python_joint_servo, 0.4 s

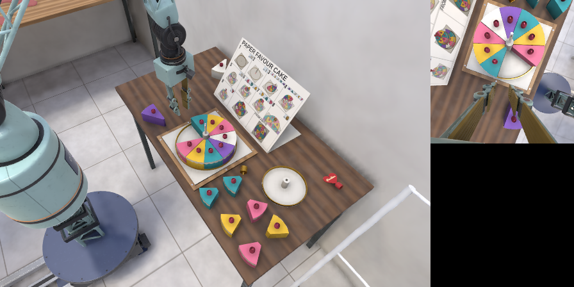R joints 4 39 131 -2 9 75, 602 -46 134, 2 -1 -100, -98 -21 -1, 38. Torso joints 201. Base. Camera 265 -797 971, 33 49 -80, 83 -56 0
arm.servo_j([0.078, 0.677, 2.290, -0.030, 0.159, 1.312])
arm.gripper.move(0.038)
torso.move(0.201)
base.move(0.000, 0.000, 0.000)

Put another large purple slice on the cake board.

arm.servo_j([-0.075, 0.677, 2.418, -0.041, 0.044, 1.381])
